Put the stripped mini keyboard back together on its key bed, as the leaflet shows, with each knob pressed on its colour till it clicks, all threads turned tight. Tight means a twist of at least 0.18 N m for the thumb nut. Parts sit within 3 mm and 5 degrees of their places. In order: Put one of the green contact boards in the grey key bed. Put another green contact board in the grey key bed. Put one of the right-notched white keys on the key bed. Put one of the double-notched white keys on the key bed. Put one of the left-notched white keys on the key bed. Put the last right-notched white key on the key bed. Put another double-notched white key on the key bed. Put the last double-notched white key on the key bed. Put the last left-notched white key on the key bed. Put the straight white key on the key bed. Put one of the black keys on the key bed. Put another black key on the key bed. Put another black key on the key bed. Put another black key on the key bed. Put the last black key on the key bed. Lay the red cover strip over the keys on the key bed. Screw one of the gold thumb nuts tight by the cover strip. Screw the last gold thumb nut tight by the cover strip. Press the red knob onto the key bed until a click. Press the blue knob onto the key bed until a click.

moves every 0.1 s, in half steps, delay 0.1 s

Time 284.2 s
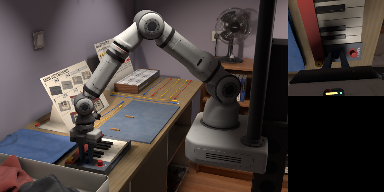C518 R445672554501600500595499468025e504542570

R502448501
R506428502
R515414505
R527408507
R544408513
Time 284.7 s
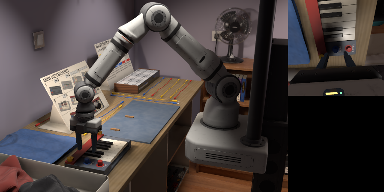C518 R447656555500600499595500468050e514531573

R556414515
R558430516
R552448514
R538472511
R523488506
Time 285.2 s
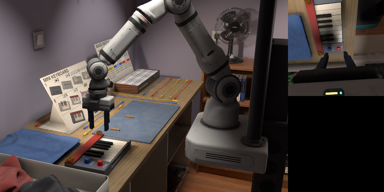C518 R460638558500600499595500468050e530519577

R510498501
hold
R502500501
hold
hold
